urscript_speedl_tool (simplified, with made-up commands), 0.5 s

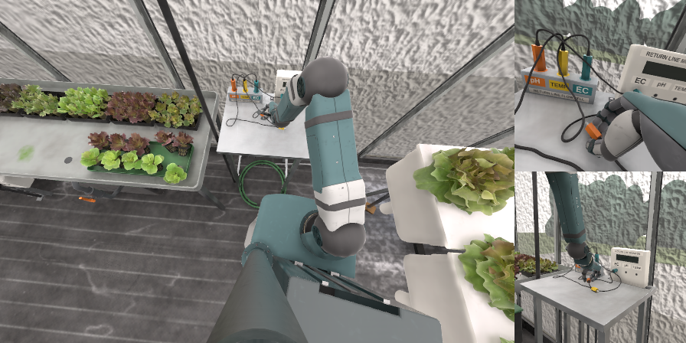R 36 754 621, -46 86 22, 35 -5 94, 24, tips 15 27 124, 23 67 125, 6 65 125. Camera 773, 0 93 36, 100 0 0

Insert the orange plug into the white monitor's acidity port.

speedl(in_tool([0.000, 0.000, 0.000, 0.00, 0.00, 0.00]), a=5)
rq_move(224)
set_thumb([0.000, 0.005, 0.000])
set_index([0.000, -0.011, 0.000])
set_middle([0.000, -0.010, 0.000])
